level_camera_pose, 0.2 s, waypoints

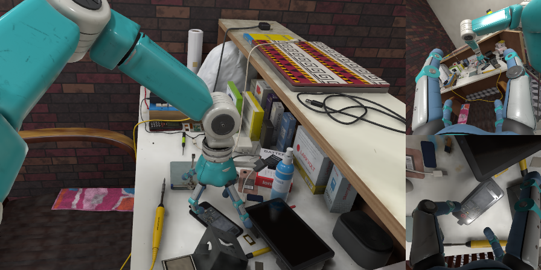R 56 479 527, 4 100 1, -73 4 -68, 59, tips 0 -36 116, 96 0 109, 0 36 117, -96 0 108. L -566 182 393, 97 7 22, 23 -31 -92, 126, tips 0 73 123, 73 0 123, 0 -73 123, -73 0 123. Camera 528, 3 51 86, 100 -7 0
R514620382504600501427504432059t500500500i500500500m500500500r500500500 L359545348597507522523469408126t500500500i500500500m500500500r500500500

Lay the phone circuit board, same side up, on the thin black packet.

R511600382504600501426503432059r499500499 L359546348597507522523470408126
